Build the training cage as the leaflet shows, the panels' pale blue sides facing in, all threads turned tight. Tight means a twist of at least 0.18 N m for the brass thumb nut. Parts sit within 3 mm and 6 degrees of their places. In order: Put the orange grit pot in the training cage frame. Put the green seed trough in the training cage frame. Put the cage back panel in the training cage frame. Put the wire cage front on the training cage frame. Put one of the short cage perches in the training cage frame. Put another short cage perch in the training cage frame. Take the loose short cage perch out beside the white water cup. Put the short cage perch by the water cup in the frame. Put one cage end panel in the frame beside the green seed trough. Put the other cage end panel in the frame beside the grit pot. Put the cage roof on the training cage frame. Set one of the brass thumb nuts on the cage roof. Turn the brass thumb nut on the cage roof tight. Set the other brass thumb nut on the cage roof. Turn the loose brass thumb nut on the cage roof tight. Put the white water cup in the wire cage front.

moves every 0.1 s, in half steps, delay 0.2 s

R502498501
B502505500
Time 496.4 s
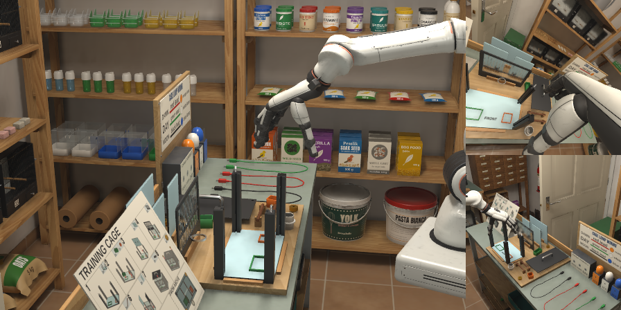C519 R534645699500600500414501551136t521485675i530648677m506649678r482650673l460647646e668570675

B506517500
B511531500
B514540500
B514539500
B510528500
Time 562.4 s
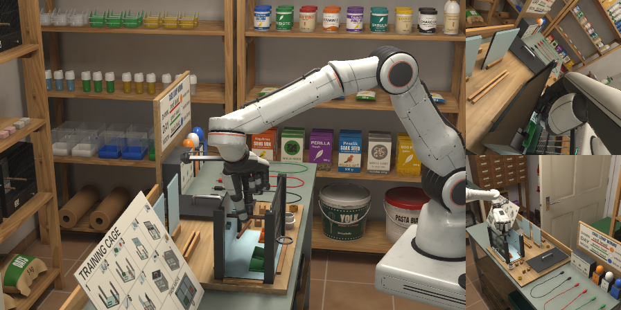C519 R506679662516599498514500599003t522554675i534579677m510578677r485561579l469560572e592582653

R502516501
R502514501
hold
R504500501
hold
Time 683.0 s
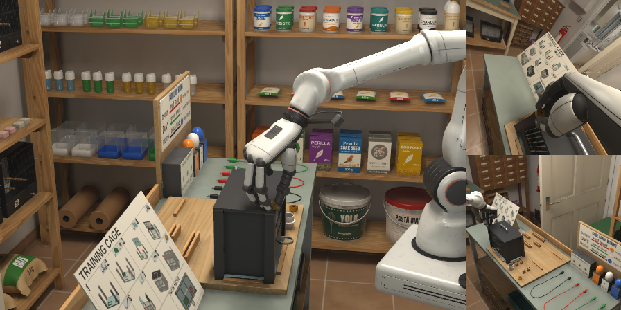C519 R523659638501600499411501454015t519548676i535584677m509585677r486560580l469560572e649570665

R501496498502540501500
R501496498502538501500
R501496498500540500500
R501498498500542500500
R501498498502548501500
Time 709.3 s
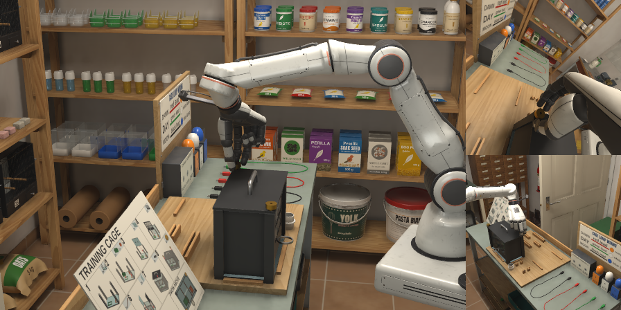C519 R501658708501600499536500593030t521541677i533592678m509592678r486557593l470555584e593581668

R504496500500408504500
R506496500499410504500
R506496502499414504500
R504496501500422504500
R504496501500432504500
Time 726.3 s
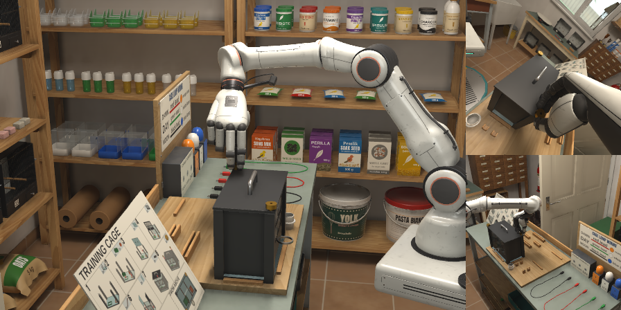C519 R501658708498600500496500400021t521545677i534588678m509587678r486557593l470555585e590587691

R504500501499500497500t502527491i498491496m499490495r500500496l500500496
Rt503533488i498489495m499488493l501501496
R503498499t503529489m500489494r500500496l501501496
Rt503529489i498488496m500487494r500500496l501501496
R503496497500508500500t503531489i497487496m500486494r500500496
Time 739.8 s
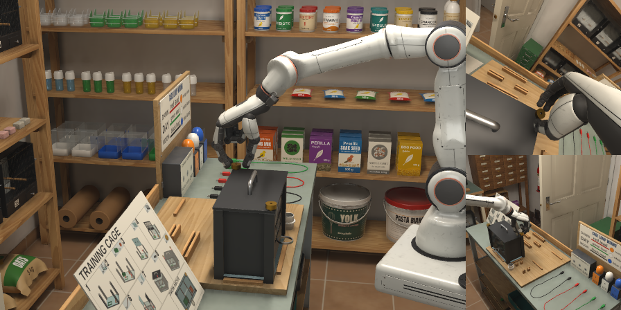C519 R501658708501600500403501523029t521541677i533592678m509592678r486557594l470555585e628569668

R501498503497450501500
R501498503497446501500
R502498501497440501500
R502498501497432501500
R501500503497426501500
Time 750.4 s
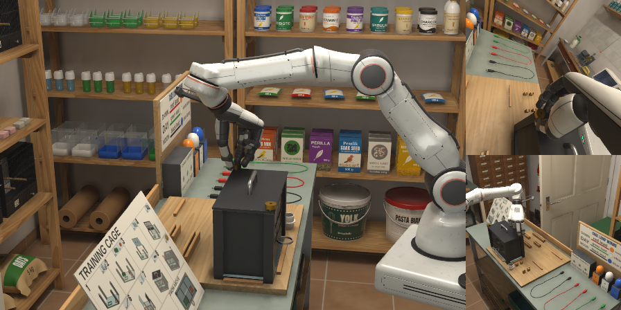C519 R501658708500600500570500571022t519545676i535588677m509589677r486561579l469559572e584587670

R504496500500454500500t501498500i499501500m500500501r500498506l501497504
R507496499499438502500r500498505l501497508
R504496500499430502500t502502501i499499501m500500501r500498512l501498511
R504498500499434502500t501503501i499497501m500495500
R504500500501448503500t501504500i500496500l501500504
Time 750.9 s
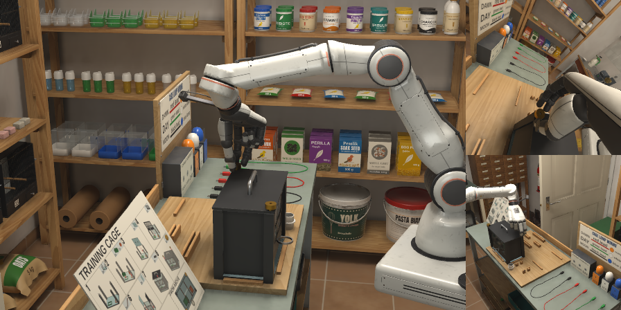C519 R501658708501600499539500592028t520542676i534591677m509591678r486558585l469556579e593581668

R504500500501470503500t500505500i500494500m500495500r500500502
Rt501507498i499496499m500498499
Rt502521493i498489496m500492496r500500497l500501497
R503498499500500500500t504534487i497482493m499486493r500500496l501500496
Rt505537484i497480492m499484492r500500496l501501496
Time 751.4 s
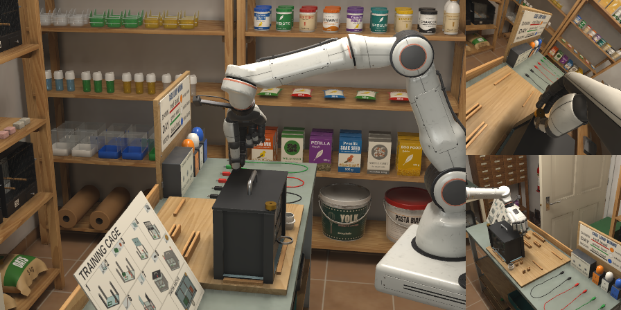C519 R501659708500600499508501600019t521546676i534587679m509586677r486557594l470555585e605575667

Rt504531489i497482494m500486494r500500496l501501496
Rt504529489i496484494m500487494r500500496l501501496
Rt504533487i496482493m500485493r500501496
Rt505537484i495480492m499483492r500501496l500501497
Rt505537485i496480493r500501496l500501497
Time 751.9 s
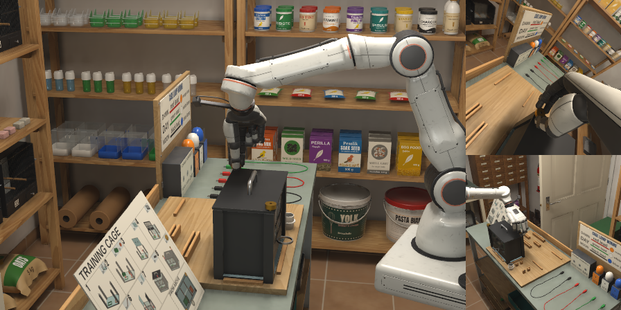C519 R501659708500600500507500600015t521549676i535586678m509585677r486557586l470557578e605575667

Rr499501496l500501497
Rl500501497
Rr499502498
R503496503
hold
Rt506537484r500502499
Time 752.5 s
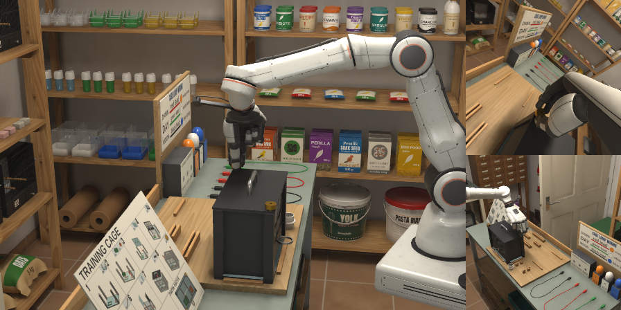C519 R501659708500600499508500600015t521549676i535585678m508585677r486560580l469559573e605575667

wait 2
R504496501500510500500
R504496501500522500500
R503496503500536500500
R503496503500548500500
R503496503500556500500
R506498502500556500500t512537485
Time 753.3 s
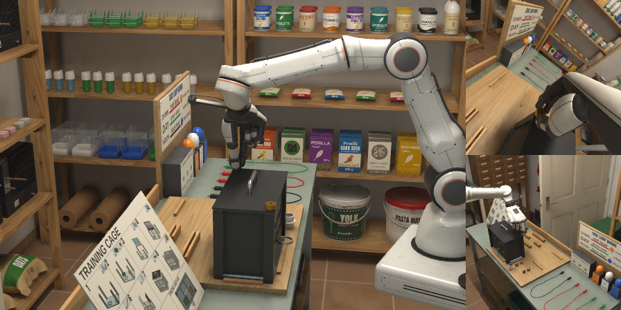C519 R501659708500600500522500597015t518549676i535585678m508585677r486561580l469559573e601577667

R506498502498554499500t516537485m499480491
R506498502498552499500
R503498503501534498500t518536485i495481492m499483492
Rt512532486i495483493m499487493
hold
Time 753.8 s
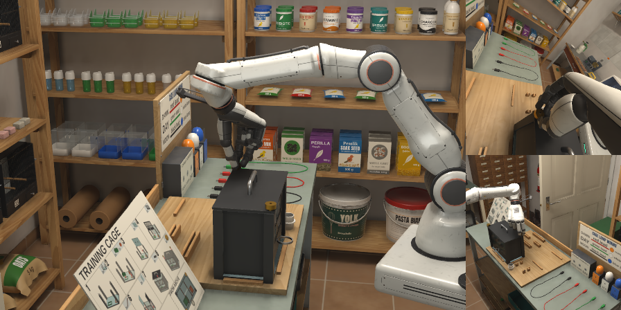C519 R501658708499600500566501575008t513554674i535584678m508581676r486561580l469559573e586585669

R501510503498500499500
hold
hold
R501502503t510525490
R501496503t509516494i499494497m501496497r500499502l501499502
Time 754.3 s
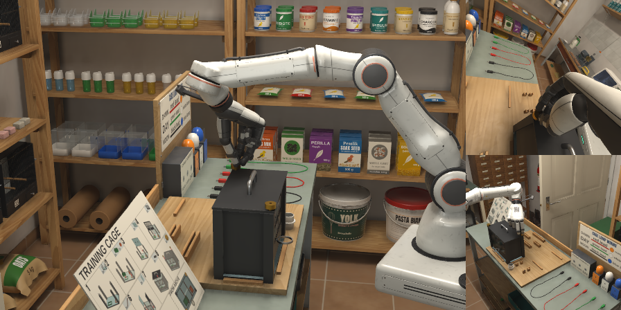C519 R501657708500600500570500571000t514558673i533579676m507578675r486561580l469559573e584587670

Rt508496501i500505501m501506501r500497509l501499505
R501494503t507483504i501512502m501513503r500498507l501497510
Rt507481504i501514503m501514503r500498510
Rt503482503m501508502r500499507l500499506
Rt500494501i500503501r500499504
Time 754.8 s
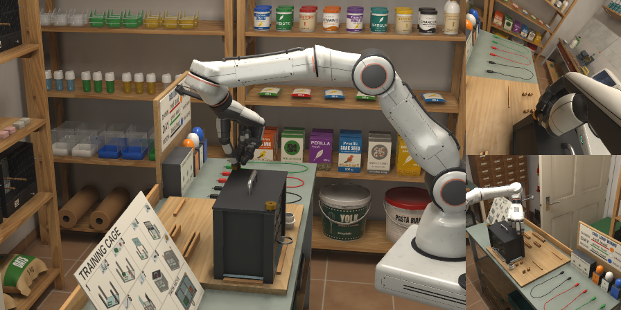C519 R501656708500600500570500571010t520553674i533584676m508585676r486558587l470557578e584587670

Rt499500500r500500502
R503500499i500499500
R503500499
Rt500501500
hold
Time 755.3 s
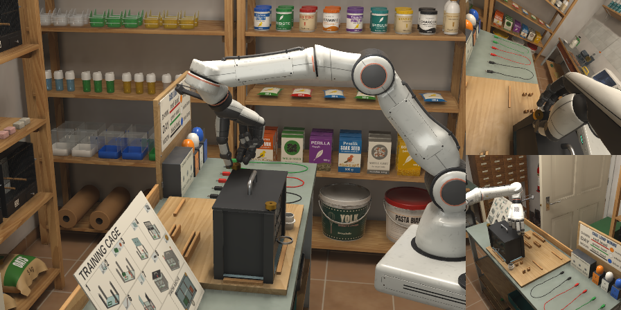C519 R501657708500600500570500571032t521539677i534593678m509593678r486557594l469556584e584587670

hold
R502498501500478500500
R503500499503456499500
R503500497503446497500
R503502499504444500500
R503504499504452500500
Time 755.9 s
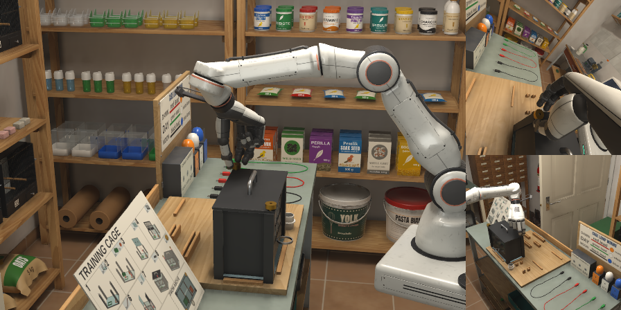C519 R501657708501600500558499582031t521540677i534593678m509593678r486557594l469556584e588584669

R505506498504462500500t500503500i500496500m500497500
R504504500502478501500t500505500i500494500m500495500
Rt500505500i500493500m500495500
R504500501t500504500i500498499m500495500
Rt500504500i499499499m500495500
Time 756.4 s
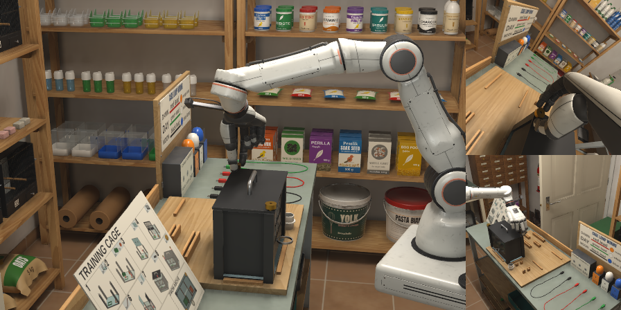C519 R501659707502600504522496598026t521543677i534590679m509590678r486557594l469556584e600577666

Rt501506498i499493498m499497498r500500499
Rt502519494i498486497m499492496r500500496l501500497
Rt502524492i498484496m499490495l501501496
Rt503524491i497485495m500490495r500500496
Rt503526491i497484495r500500496l501501496
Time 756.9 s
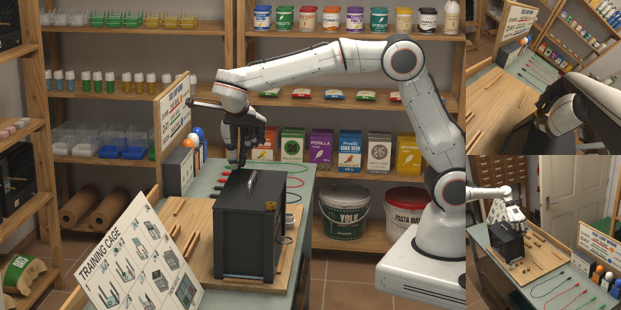C519 R501659708501600504522496597018t521547676i534587678m509585677r486557593l470556584e600577666

Rm499490496r500500496
Rr500501496l500501497
Rr500501496l500501497
hold
Ri496484494m500490495r499501496l500501497
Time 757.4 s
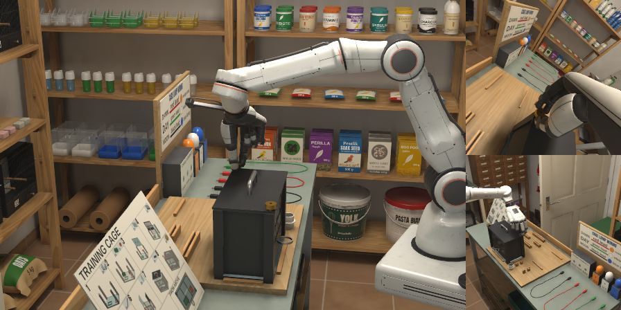C519 R501659708501600504522496597016t521548676i535586679m508585677r486558586l470558578e600577666

hold
R504498500500510500500r499501497l500501497
R504496500500520500500t505530489i496482494m500488495r500502498
R502498501500530500500t505529489i496483494
R502498501500538500500t506530489r500502499
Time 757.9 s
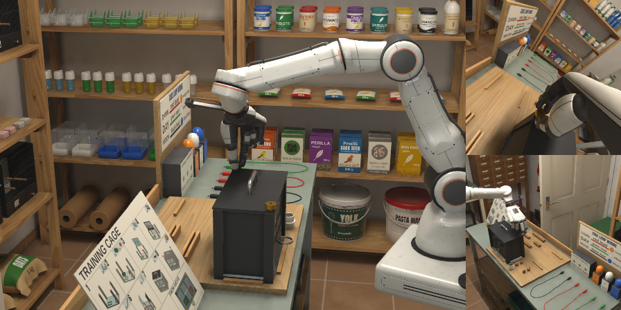C519 R501659708501600504525496597016t520548676i534586678m508585677r486559581l469559573e599578666

R502498501500542500500t508533487i496481493m499485493
R504498501498542499500t510537485i496479492m499482492
R504498501498542499500t512537485m499482491
R501496503500538500500
R501498503500524500500t514536485m500485493
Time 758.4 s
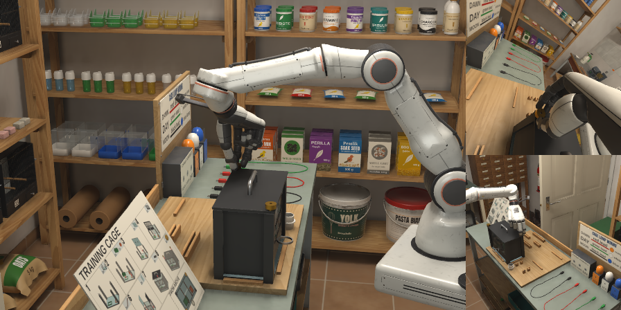C519 R501659707502600503556496583015t516549675i534585678m508584677r486561579l469560572e588584668

hold
hold
Rt516536485
hold
Rt517536485i495478492
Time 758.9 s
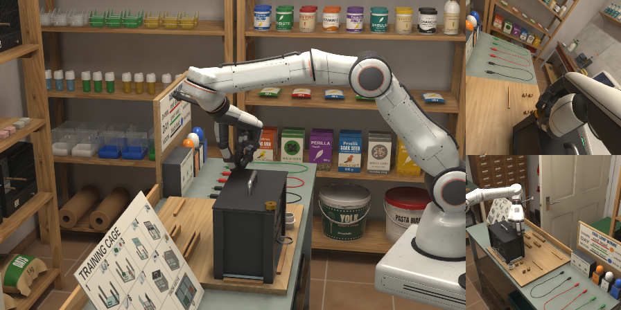C519 R501659707503600503569496572014t514549675i535585678m509584677r486561579l469560572e582588669

R504496501t509519494i497489496m499492496
Rt499500500i500499500m500499500
R504494501t500499500i500501500m500501500
Rt501499500i500502500m501501500
R504496501500502500500t501499500i500502500m500502500
Rt501498500i500502500m500502500
Rt504495500i499506499m500506500r500498505l501498505
Rt506495500i499504499m500506500l500498505
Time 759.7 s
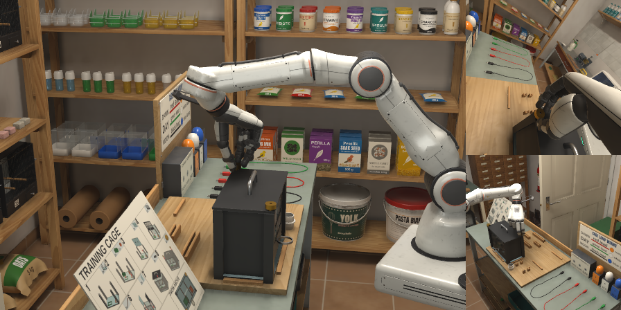C519 R501658708503600503570496571020t514546676i535588679m509587677r486561579l469560572e582588669

Rt505497501m500503501r500498510l501497508
R504486501t503499501l500499505
R506462502500498500500m500499500r500500505l500501504
R520456504501490503500t501494500i500506500m500506499r500500503l500500502
R542474508501476507500t501492500i500508500m500508500r500500503l501500502
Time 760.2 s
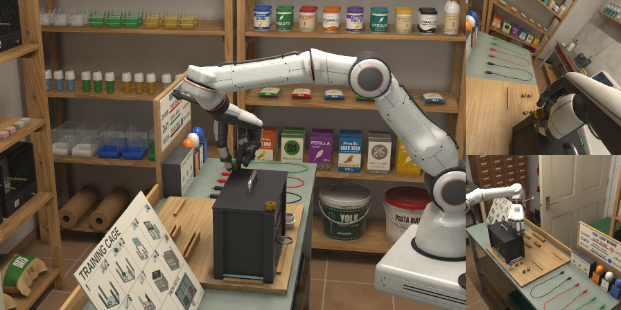C519 R501657708503600503570495571030t520541676i534592678m509592678r486558589l469556580e582588669

R558492512503466508500r500499502
R563498514504464510500r500499502l501499502
R567504516504462512500
R572506518504458512500
R574506519504458512500
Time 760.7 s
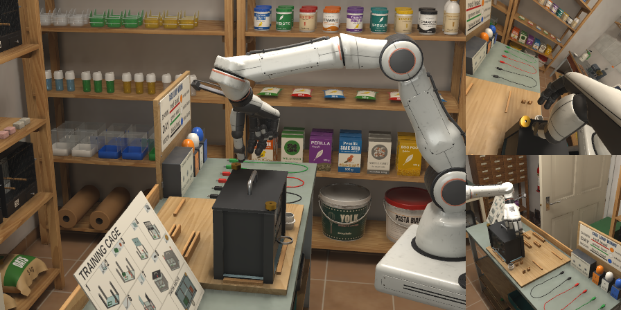C519 R511652710497600505552498585045t521533677i534600678m509600678r486557593l470556583e603576667

R575508517504458512500
R576512520501456513500
R577522522499454513500
R574534521499458513500
R549562513501472509500
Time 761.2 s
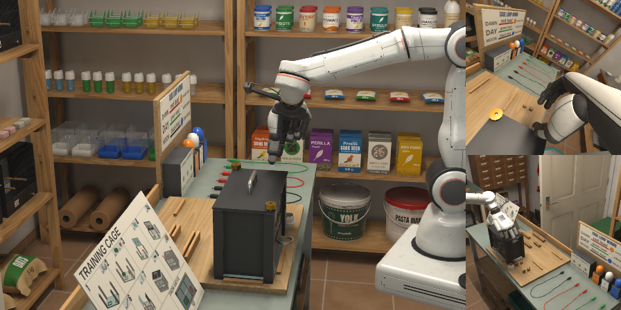C519 R529655715482598502513500599046t521533677i534600678m509600678r486557594l470555584e641569664

R521588506
R504602501500498500500
R500600500
R502598501
R502594501
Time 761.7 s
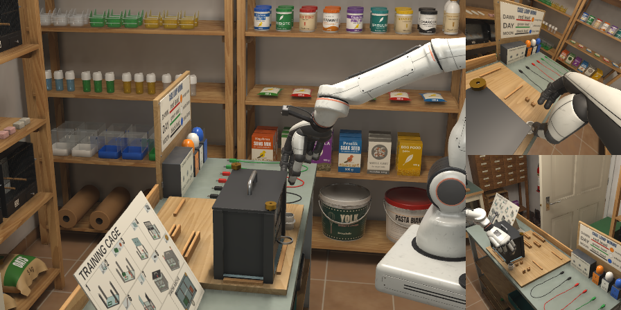C519 R540674718476597497490501600046t521533677i534600678m509600678r486557594l470555584e653571659

R502572501
R502548501
R500520500
R502506501
hold
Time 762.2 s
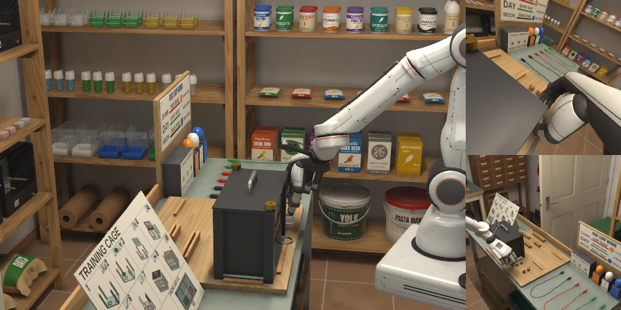C519 R540695718476597497491501600046t521533677i534600678m509600678r486557594l470555584e640569663

hold
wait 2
R497500501
R497500503
hold
hold
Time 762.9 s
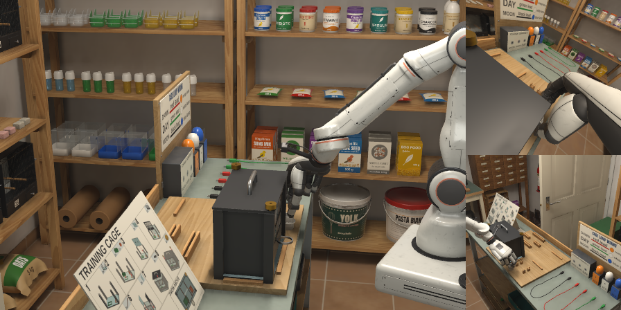C519 R540696718476597497491501600046t521533677i534600678m509600678r486557594l470555584e639569664

hold
R500512500
R500524500t500503500i500498500m500497500
R502528501t500509500i500492500m500491500
R503524499t500502500i499500500m500499500
R503514499t501511498i499496499m500495498r500500498l500500499
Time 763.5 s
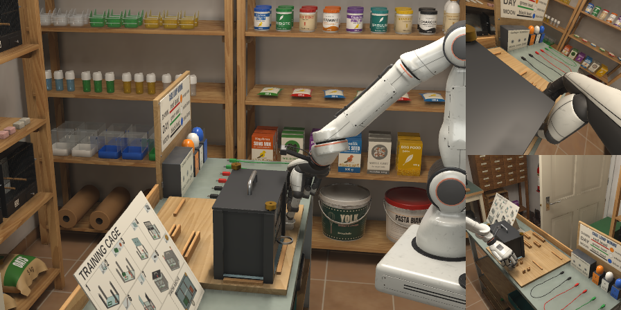C519 R539699718476597497491501600045t521533677i534600678m509599678r486557594l470555584e636569665

Rt500501500i500498500m500497500r499500500l500500501
Rt500502500m500496500l500500501
Rt499496501i500497501m500501501r500500501
Ri500496500
Rt500506499i500498499m500496499r500500499l501500499
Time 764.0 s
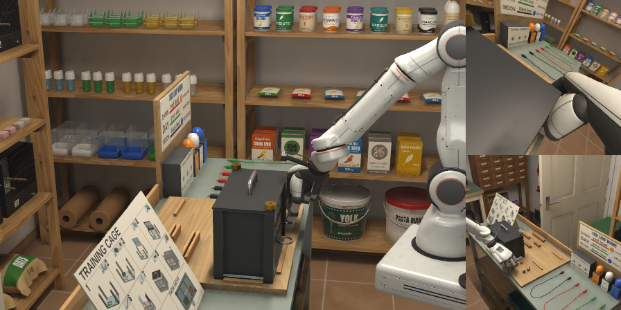C519 R539702718476597497491501600031t522541676i534594678m509593678r485557594l470555585e634569665

Rt502522494i499492497m499488496r500500496l501500497
R500496500t503533489i498487495m499483493l501501496
R499486502t503528491i498487496r500500496l501501496
R501470503t503525492r500500496l501501496
R502442501t503521494i498489497m500485494r500500496
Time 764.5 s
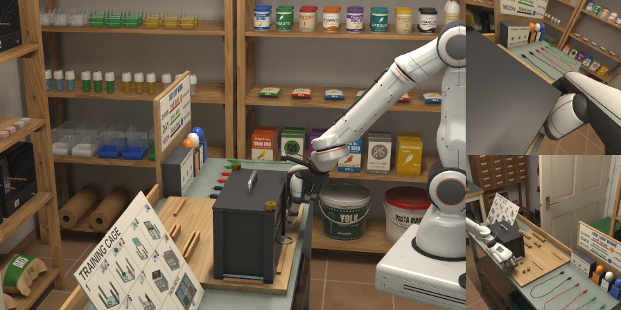C519 R539702718476597497491501600025t521545675i534590677m508592678r486557591l470556582e634569665

R500416500t502517495i498491498m500487495r500501496l500501497
R500398500t502518495r500501496l500501497
R502392501501500498500t502520494i499490497m499486494r500501496l500501497
R503392499t502521494i499489497r500501496l500501497
R500390496
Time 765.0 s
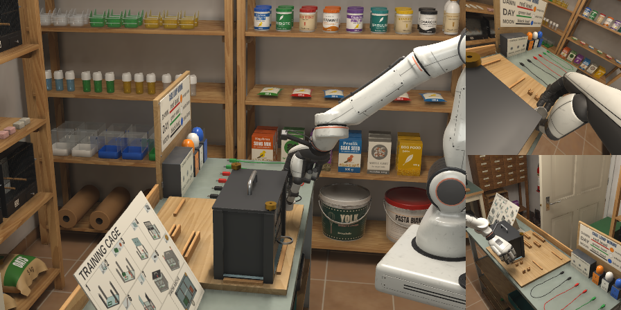C519 R539685718475597497491500600024t521545676i533590677m509590678r486557585l470558576e647570661

R500390489498502499500i498489497m500488496r499502498l500501498
R502392479498504499500t502520494m500489496r499502498
R504400458500508500500t502518495i498490497m500490497
R504414437500512500500t502517495i498491497m500491497r500502499
R504442415497518501500t502515496i498492498m500492497
